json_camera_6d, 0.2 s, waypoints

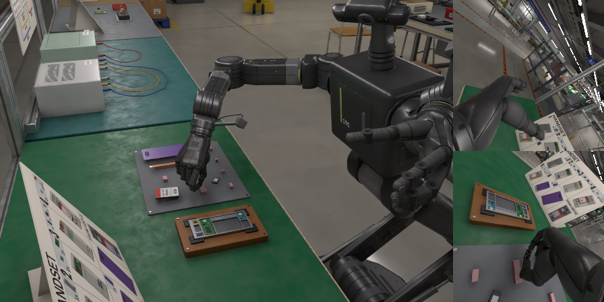R -78 97 1137, -5 89 46, -31 42 -85, 12, tips 17 28 106, 17 64 108, 7 44 68, -10 41 60, -21 40 55. L 200 14 565, -96 25 -14, -26 -56 79, 96, tips 15 12 123, 21 -106 124, 4 -106 125, -13 -107 122, -28 -104 102. Base. Camera 665, 0 -88 -48
{"right": {"position": [-0.078, 0.097, 1.137], "rotation": [0.949, 0.182, -0.257, -0.311, 0.423, -0.851], "gripper": 0.012, "thumb": [0.017, 0.028, 0.106], "index": [0.017, 0.064, 0.108], "middle": [0.007, 0.044, 0.068], "ring": [-0.010, 0.041, 0.060], "little": [-0.021, 0.040, 0.055]}, "left": {"position": [0.200, 0.014, 0.565], "rotation": [-0.117, -0.791, -0.601, -0.257, -0.560, 0.788], "gripper": 0.096, "thumb": [0.015, 0.012, 0.123], "index": [0.021, -0.106, 0.124], "middle": [0.004, -0.106, 0.125], "ring": [-0.013, -0.107, 0.122], "little": [-0.028, -0.104, 0.102]}, "base": [0.000, 0.000, 0.000]}

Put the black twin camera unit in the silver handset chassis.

{"right": {"position": [-0.081, 0.153, 1.034], "rotation": [0.985, -0.021, 0.169, 0.163, 0.408, -0.898], "gripper": 0.009, "thumb": [0.017, 0.029, 0.105], "index": [0.018, 0.061, 0.107], "middle": [0.007, 0.044, 0.070], "ring": [-0.010, 0.041, 0.060], "little": [-0.021, 0.040, 0.055]}, "left": {"position": [0.200, 0.013, 0.565], "rotation": [-0.116, -0.792, -0.599, -0.256, -0.559, 0.788], "gripper": 0.096, "thumb": [0.015, 0.012, 0.123], "index": [0.021, -0.106, 0.124], "middle": [0.004, -0.106, 0.125], "ring": [-0.013, -0.107, 0.122], "little": [-0.028, -0.104, 0.102]}, "base": [0.000, 0.001, 0.001]}
